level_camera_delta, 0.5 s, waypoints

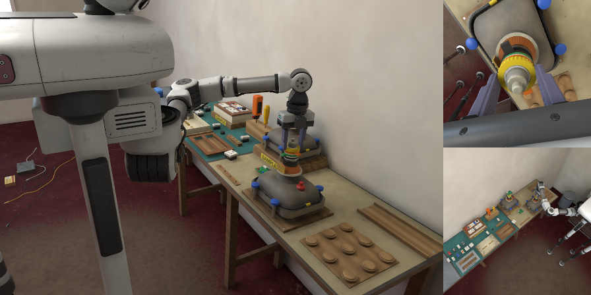R 251 448 974, 0 100 1, 97 -1 22, 49. Base. Camera 1470, 1 43 90, 100 -2 0

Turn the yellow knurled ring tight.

R499501501500630500490 B500500500
